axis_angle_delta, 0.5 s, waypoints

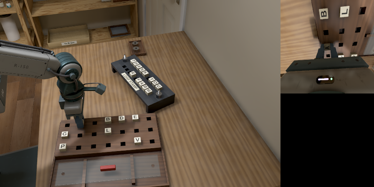R 421 -281 42, 0 0 -100, -22 -98 0, 19. Camera 448 -896 697, 21 70 -68, 95 -31 -2

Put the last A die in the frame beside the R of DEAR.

position: 4.4 3.6 6.2; rotation: -0.01 0.00 -1.00 12.6; gripper: 0.9
